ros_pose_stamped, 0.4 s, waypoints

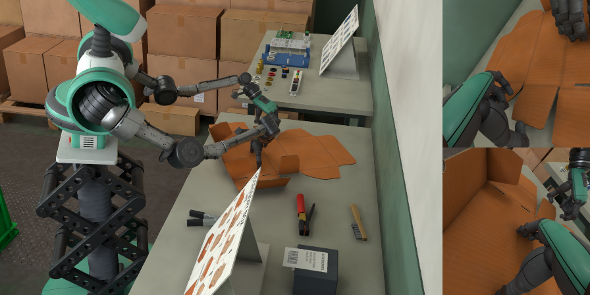R 570 18 14, 1 4 -100, 4 100 4, 96, tips 15 -15 121, 21 106 124, 4 107 125, -12 107 122, -28 103 103. L 666 233 26, 13 -2 -99, -69 72 -10, 31, tips 15 -15 107, 16 -78 107, 6 -43 74, -10 -40 66, -21 -39 60. Base. Camera 157 -1586 993, 15 86 -49, 99 -16 2
right_pose: {position: {x: 0.5701, y: 0.0183, z: 0.0142}, orientation: {x: 0.018, y: 1.000, z: 0.019, w: 0.003}}
right_gripper: {position: 0.0960}
right_thumb: {thumb_x: 0.0154, thumb_y: -0.0155, thumb_z: 0.1213}
right_index: {index_x: 0.0215, index_y: 0.1059, index_z: 0.1242}
right_middle: {middle_x: 0.0040, middle_y: 0.1068, middle_z: 0.1249}
right_ring: {ring_x: -0.0123, ring_y: 0.1068, ring_z: 0.1220}
right_little: {little_x: -0.0277, little_y: 0.1030, little_z: 0.1030}
left_pose: {position: {x: 0.6661, y: 0.2330, z: 0.0263}, orientation: {x: -0.373, y: 0.925, z: -0.034, w: 0.055}}
left_gripper: {position: 0.0311}
left_thumb: {thumb_x: 0.0150, thumb_y: -0.0147, thumb_z: 0.1074}
left_index: {index_x: 0.0162, index_y: -0.0784, index_z: 0.1071}
left_middle: {middle_x: 0.0061, middle_y: -0.0433, middle_z: 0.0743}
left_ring: {ring_x: -0.0100, ring_y: -0.0404, ring_z: 0.0663}
left_little: {little_x: -0.0213, little_y: -0.0393, little_z: 0.0596}
base: {forward: 0.0000, left: 0.0000, turn_left: 0.000}

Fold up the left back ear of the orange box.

right_pose: {position: {x: 0.5684, y: 0.0137, z: -0.0081}, orientation: {x: 0.019, y: 1.000, z: 0.008, w: -0.008}}
right_gripper: {position: 0.0915}
right_thumb: {thumb_x: 0.0115, thumb_y: -0.0074, thumb_z: 0.1234}
right_index: {index_x: 0.0214, index_y: 0.1059, index_z: 0.1244}
right_middle: {middle_x: 0.0041, middle_y: 0.0929, middle_z: 0.1279}
right_ring: {ring_x: -0.0122, ring_y: 0.1062, ring_z: 0.1220}
right_little: {little_x: -0.0279, little_y: 0.1043, little_z: 0.1020}
left_pose: {position: {x: 0.6695, y: 0.2132, z: 0.0460}, orientation: {x: -0.377, y: 0.924, z: -0.035, w: 0.051}}
left_gripper: {position: 0.0274}
left_thumb: {thumb_x: 0.0240, thumb_y: -0.0168, thumb_z: 0.1044}
left_index: {index_x: 0.0162, index_y: -0.0786, index_z: 0.1072}
left_middle: {middle_x: 0.0060, middle_y: -0.0433, middle_z: 0.0744}
left_ring: {ring_x: -0.0100, ring_y: -0.0404, ring_z: 0.0664}
left_little: {little_x: -0.0212, little_y: -0.0395, little_z: 0.0594}
base: {forward: 0.0000, left: -0.0002, turn_left: -0.001}
